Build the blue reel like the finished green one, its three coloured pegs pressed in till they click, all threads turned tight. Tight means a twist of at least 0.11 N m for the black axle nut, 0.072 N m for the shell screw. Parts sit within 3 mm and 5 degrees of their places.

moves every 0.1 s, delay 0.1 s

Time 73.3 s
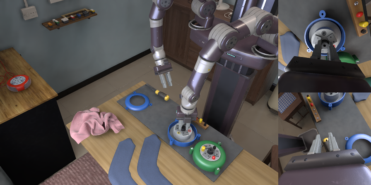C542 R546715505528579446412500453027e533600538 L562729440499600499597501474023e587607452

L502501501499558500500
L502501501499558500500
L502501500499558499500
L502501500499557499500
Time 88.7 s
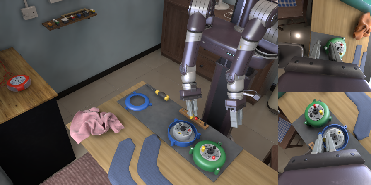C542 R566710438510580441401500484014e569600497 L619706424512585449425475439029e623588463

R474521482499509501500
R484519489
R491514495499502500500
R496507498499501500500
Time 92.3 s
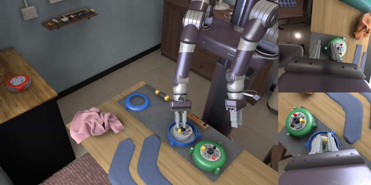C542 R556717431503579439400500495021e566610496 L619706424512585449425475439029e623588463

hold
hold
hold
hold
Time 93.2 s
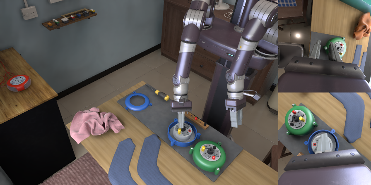C542 R556718431503586449400498492000e566607491 L619706424512585449425475439029e623588463

R500502503517496503500
R499501503515496503500
R501501504513496502500e499494479
R501499503513495502500
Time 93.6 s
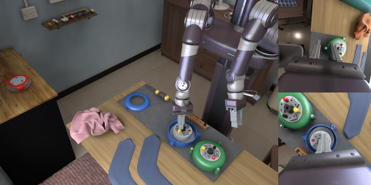C542 R556720432502595467401498486000e565604482 L619706424512585449425475439029e623588463

R499500504515495502500
R497501505516496503500
R497501503515496503500
R499501502515495502500
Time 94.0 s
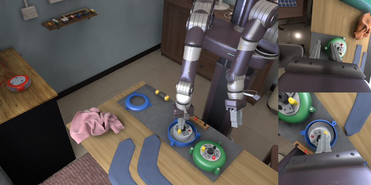C542 R556721433501600491402499478000e567608478 L619706424512585449425475439029e623588462

R499500501510497501500
hold
hold
hold
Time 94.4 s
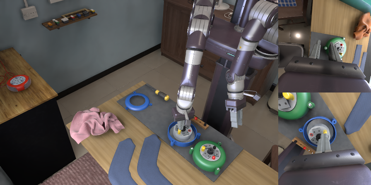C542 R555721433500600500403500475000e568612477 L619706424512585449425475439029e623588462

R500502500
R499505499499500501500
R499506500
R500505501
R500506501
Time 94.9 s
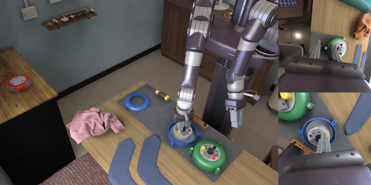C542 R555723432499600500403499475000e568614477 L619706424512585449425475439029e623588462

R501509502
R501511502
R501514502
hold
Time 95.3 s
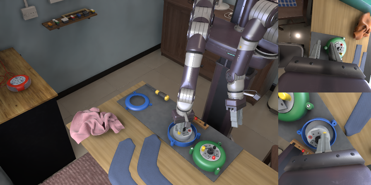C542 R555725432499600499403499475000e568617477 L619705425512585449425474439029e623588462

R500508502
R501502502
R501496502
R501494502
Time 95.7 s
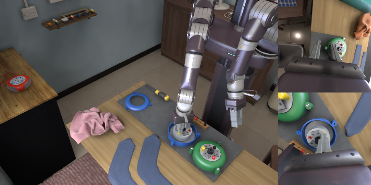C542 R555725432499600499403499475000e568617477 L619706424512585449425475439029e623588462

hold
hold
hold
R500494501
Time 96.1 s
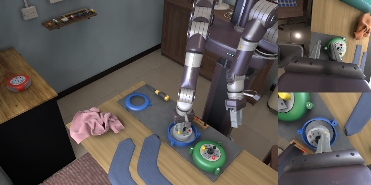C542 R555724432499600499403499475000e569615477 L619706424512585449425475439029e623588462

R501489502499500499526
R509486510494497496500
R517485520489495494500
R517489521489496495500
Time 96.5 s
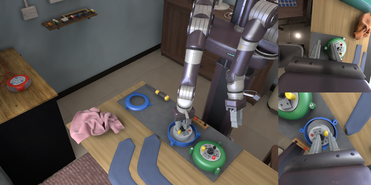C542 R558720435504600493404502472026e568603479 L619706424512585449425475439029e623588462

R515496517490496495500
R513500515491496496500
R511501515492497497500
R511501516492497496500
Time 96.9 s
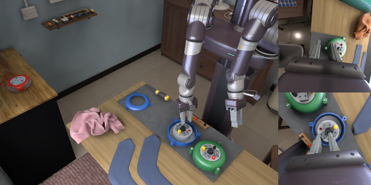C542 R564718442510597479406503467026e567598481 L619706424512585449425475439029e623588462

R513501518491497496500
R516504521489496496500
R518506524488495496500
R519507525488495496500
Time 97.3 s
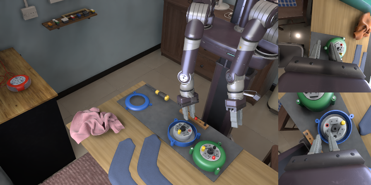C542 R570719449517592465408503461026e568601492 L619706424512585449425475439029e623588462

R520510528488496496500
R523513531486496495500
R521513528488496496500e503523525 Le499500500
R515512521493497498500
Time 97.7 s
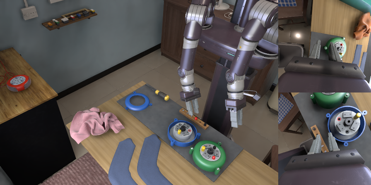C542 R579724461526582449411500455026e569610504 L619706424512585449425475439029e623588462

R509508512
R503503505
hold
hold
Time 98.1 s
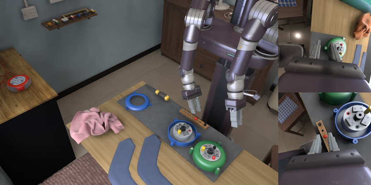C542 R582727465527580446412499453026e570612505 L619706424512585449425475439029e623588462

hold
R502500501
R503502499
R503504498
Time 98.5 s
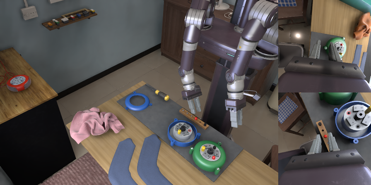C542 R583728465528580447412499453026e570613505 L619706424512585449425475439029e623588462

R502503498
R502503498
R502503498500500499500
R502503498
